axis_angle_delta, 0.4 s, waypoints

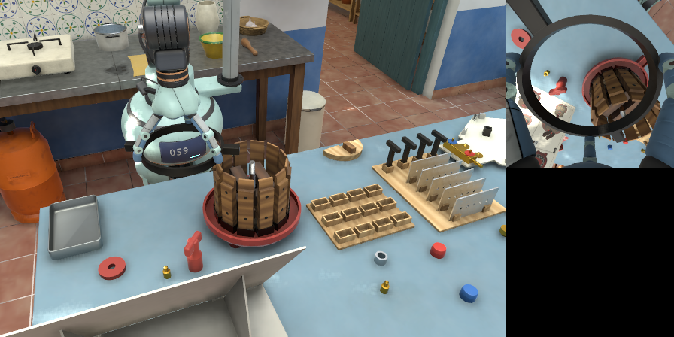R 407 -62 217, 1 1 -100, -12 99 1, 142, tips 0 -93 139, 81 47 139, -82 48 138. Base. Camera 1129 -180 687, -75 29 -59, 36 93 1

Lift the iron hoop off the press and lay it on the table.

position: -2.2 -7.4 -7.4; rotation: -0.02 0.00 -1.00 19.9; thumb: 0.0 3.6 1.0; index: -4.9 -2.8 0.9; middle: 5.3 -3.2 1.0
base: 0.0 0.0 0.0
